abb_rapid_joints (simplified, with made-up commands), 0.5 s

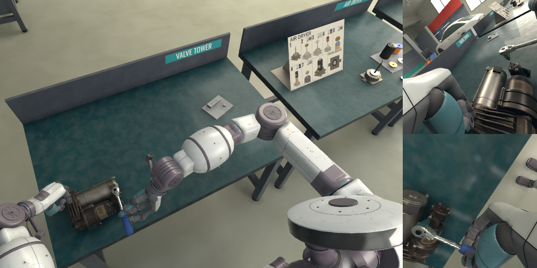R joints 126 7 -89 98 -90 56 15, 624 377 130, 12 94 -32, -20 -29 -94, 13, tips 21 41 153, 34 71 154, 9 76 154. L joints 111 69 -70 69 125 -68 -64, 811 538 97, 12 -16 -98, -55 81 -20, 0, tips 30 -55 100, 25 -63 155, 8 -54 93. Torso joints 277. Base. Camera 209 401 1134, 45 -37 -81, -58 -81 5
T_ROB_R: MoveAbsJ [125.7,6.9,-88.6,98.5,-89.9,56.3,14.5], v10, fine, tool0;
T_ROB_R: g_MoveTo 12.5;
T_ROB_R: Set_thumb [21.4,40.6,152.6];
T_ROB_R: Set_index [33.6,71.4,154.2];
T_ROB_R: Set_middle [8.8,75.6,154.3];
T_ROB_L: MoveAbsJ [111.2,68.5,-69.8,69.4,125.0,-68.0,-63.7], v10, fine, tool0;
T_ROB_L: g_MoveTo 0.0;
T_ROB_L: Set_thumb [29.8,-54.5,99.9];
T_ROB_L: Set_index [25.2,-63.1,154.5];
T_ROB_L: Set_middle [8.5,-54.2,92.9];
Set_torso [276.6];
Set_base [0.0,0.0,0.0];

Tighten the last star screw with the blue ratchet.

T_ROB_R: MoveAbsJ [126.1,-2.6,-89.3,95.6,-110.8,62.3,54.5], v150, fine, tool0;
T_ROB_R: g_MoveTo 0.1;
T_ROB_R: Set_thumb [35.7,87.3,128.2];
T_ROB_R: Set_index [31.0,57.3,148.6];
T_ROB_R: Set_middle [6.8,47.0,137.3];
T_ROB_L: MoveAbsJ [110.7,67.9,-70.6,68.8,124.1,-67.7,-64.1], v30, fine, tool0;
T_ROB_L: Set_thumb [29.7,-54.3,99.8];
T_ROB_L: Set_index [24.4,-68.0,155.2];
T_ROB_L: Set_middle [8.2,-54.0,92.5];
Set_torso [274.5];
Set_base [0.0,-0.2,0.0];
